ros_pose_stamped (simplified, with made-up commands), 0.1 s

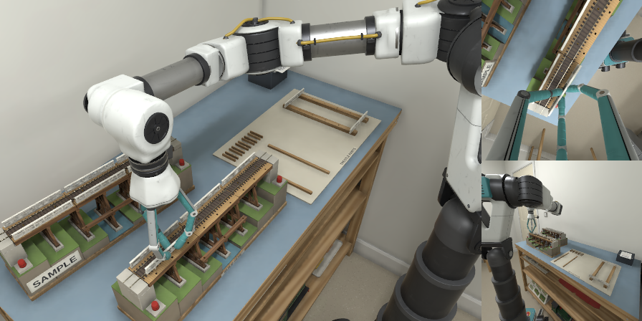R 592 -9 182, -3 3 -100, -74 67 5, 10, tips 0 -4 199, 13 8 200, -13 8 200. Base. Camera 500 481 817, -7 -75 -66, -100 9 0
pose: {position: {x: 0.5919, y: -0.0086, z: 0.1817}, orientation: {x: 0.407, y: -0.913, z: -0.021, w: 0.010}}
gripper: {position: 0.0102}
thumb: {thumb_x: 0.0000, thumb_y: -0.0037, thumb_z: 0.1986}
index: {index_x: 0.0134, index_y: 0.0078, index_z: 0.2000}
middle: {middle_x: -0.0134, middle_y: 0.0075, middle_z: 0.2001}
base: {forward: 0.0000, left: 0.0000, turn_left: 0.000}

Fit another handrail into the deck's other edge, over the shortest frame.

pose: {position: {x: 0.5920, y: -0.0086, z: 0.1793}, orientation: {x: 0.407, y: -0.913, z: -0.021, w: 0.007}}
gripper: {position: 0.0000}
thumb: {thumb_x: 0.0000, thumb_y: 0.0046, thumb_z: 0.1958}
index: {index_x: 0.0102, index_y: 0.0010, index_z: 0.1985}
middle: {middle_x: -0.0116, middle_y: 0.0013, middle_z: 0.1987}
base: {forward: -0.0001, left: 0.0001, turn_left: 0.000}
